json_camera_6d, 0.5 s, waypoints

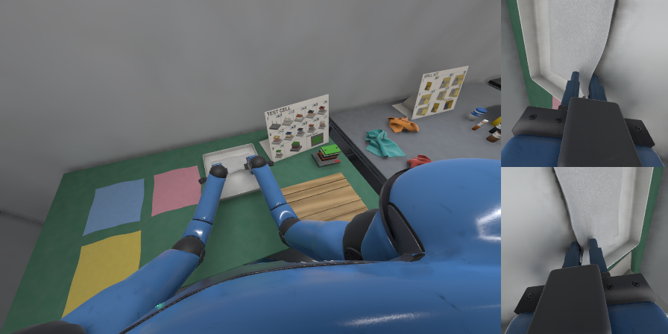R -3 -8 970, -17 3 98, -25 -97 -1, 20. L -177 34 939, -17 3 98, 25 97 1, 20. Base. Head -17 54. Camera 1613, 0 -58 -81
{"right": {"position": [-0.003, -0.008, 0.970], "rotation": [-0.954, 0.245, -0.175, -0.246, -0.969, -0.013], "gripper": 0.020}, "left": {"position": [-0.177, 0.034, 0.939], "rotation": [0.953, -0.247, 0.175, 0.249, 0.968, 0.013], "gripper": 0.020}, "base": [0.000, 0.000, 0.000], "head": [-0.302, 0.951]}

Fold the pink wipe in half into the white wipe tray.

{"right": {"position": [0.004, 0.004, 0.951], "rotation": [-0.954, 0.244, -0.176, -0.246, -0.969, -0.009], "gripper": 0.025}, "left": {"position": [-0.171, 0.045, 0.920], "rotation": [0.953, -0.246, 0.175, 0.249, 0.968, 0.009], "gripper": 0.025}, "base": [0.000, 0.000, 0.000], "head": [-0.303, 0.951]}
